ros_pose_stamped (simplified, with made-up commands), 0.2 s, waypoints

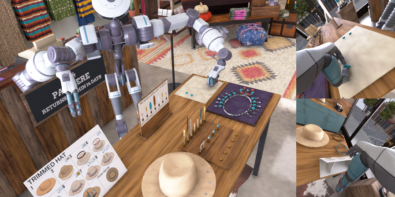R 720 -325 388, 0 0 -100, 100 0 0, 119, tips 21 -14 152, 30 130 154, 6 130 155. L 299 640 3, 0 0 -100, -50 87 0, 5, tips 24 -39 133, 27 -74 135, 9 -54 92. Base. Camera 1797 -195 1067, -81 17 -56, 27 96 -10
right_pose: {position: {x: 0.7196, y: -0.3250, z: 0.3883}, orientation: {x: 0.707, y: 0.707, z: -0.001, w: 0.000}}
right_gripper: {position: 0.1190}
right_thumb: {thumb_x: 0.0213, thumb_y: -0.0136, thumb_z: 0.1519}
right_index: {index_x: 0.0299, index_y: 0.1296, index_z: 0.1536}
right_middle: {middle_x: 0.0057, middle_y: 0.1303, middle_z: 0.1545}
left_pose: {position: {x: 0.2988, y: 0.6397, z: 0.0033}, orientation: {x: -0.259, y: 0.966, z: -0.001, w: 0.002}}
left_gripper: {position: 0.0051}
left_thumb: {thumb_x: 0.0239, thumb_y: -0.0386, thumb_z: 0.1328}
left_index: {index_x: 0.0267, index_y: -0.0742, index_z: 0.1349}
left_middle: {middle_x: 0.0089, middle_y: -0.0540, middle_z: 0.0921}
base: {forward: 0.0000, left: 0.0000, turn_left: 0.000}

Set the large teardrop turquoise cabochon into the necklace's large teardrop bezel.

right_pose: {position: {x: 0.7198, y: -0.3245, z: 0.3892}, orientation: {x: 0.707, y: 0.707, z: 0.000, w: 0.000}}
right_thumb: {thumb_x: 0.0212, thumb_y: -0.0135, thumb_z: 0.1519}
left_pose: {position: {x: 0.2991, y: 0.6408, z: 0.0160}, orientation: {x: -0.262, y: 0.965, z: -0.001, w: 0.001}}
left_gripper: {position: 0.0000}
left_thumb: {thumb_x: 0.0249, thumb_y: -0.0418, thumb_z: 0.1325}
left_index: {index_x: 0.0276, index_y: -0.0712, index_z: 0.1349}
left_middle: {middle_x: 0.0089, middle_y: -0.0538, middle_z: 0.0863}
base: {forward: -0.0005, left: 0.0001, turn_left: 0.000}
